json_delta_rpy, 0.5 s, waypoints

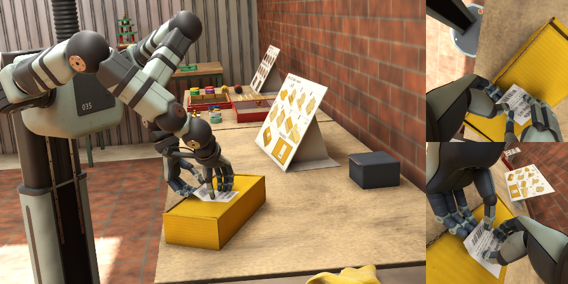R 495 21 88, 0 1 -100, -12 99 1, 38, tips 11 15 104, 17 65 105, 3 65 105, -11 66 102. L 448 8 102, 84 13 -53, 51 12 85, 16, tips 13 -25 105, 18 -54 106, 4 -53 105, -11 -54 102. Base. Camera 1206 -1005 537, -55 80 -25, 83 55 -7

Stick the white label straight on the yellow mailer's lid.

{"right": {"position": {"x": -8.0, "y": -1.5, "z": -2.6}, "rotation": {"roll": -0.1, "pitch": 0.3, "yaw": 0.1}, "grip": 0.49, "thumb": {"thumb_x": 2.3, "thumb_y": -1.3, "thumb_z": 0.5}, "index": {"index_x": 0.0, "index_y": -0.1, "index_z": 0.0}, "middle": {"middle_x": 0.5, "middle_y": -0.1, "middle_z": -0.2}, "ring": {"ring_x": 0.0, "ring_y": -0.2, "ring_z": 0.0}}, "left": {"position": {"x": -1.4, "y": 0.4, "z": -0.6}, "rotation": {"roll": 0.2, "pitch": -0.1, "yaw": 0.0}, "grip": 0.22, "thumb": {"thumb_x": 0.0, "thumb_y": 0.4, "thumb_z": 0.0}, "index": {"index_x": 0.0, "index_y": 0.1, "index_z": 0.0}, "middle": {"middle_x": 0.0, "middle_y": -4.4, "middle_z": 1.9}, "ring": {"ring_x": 0.0, "ring_y": 0.6, "ring_z": 0.0}}, "base": {"forward": 0.0, "left": -0.1, "turn_left": 0.0}}
